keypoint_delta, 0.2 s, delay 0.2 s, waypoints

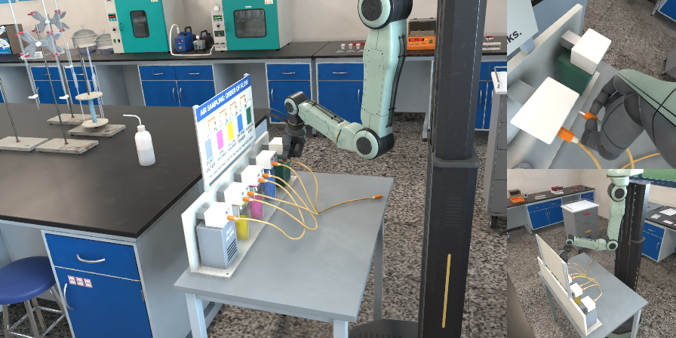R 61 733 1755, -31 92 -25, 29 34 89, 0, tips 22 42 128, 25 68 131, 8 54 76, -14 51 67. Base. Camera 895, -3 39 92, 100 9 0

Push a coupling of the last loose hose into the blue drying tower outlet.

R492500503500499501500499501t503521487i504479486m500499500r500500500 B500500500
